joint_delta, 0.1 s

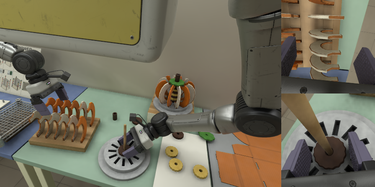R joints 18 28 -82 79 104 -47 71, 181 -27 54, -47 72 -50, 84 54 0, 61. L joints 22 72 -87 131 35 -43 -20, 180 260 195, 0 -34 -94, -100 0 0, 94. Torso joints 671. Base. Camera -245 -170 577, 84 19 -52, 25 -97 6

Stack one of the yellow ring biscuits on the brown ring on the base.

R503506498514495502511506 B500500500
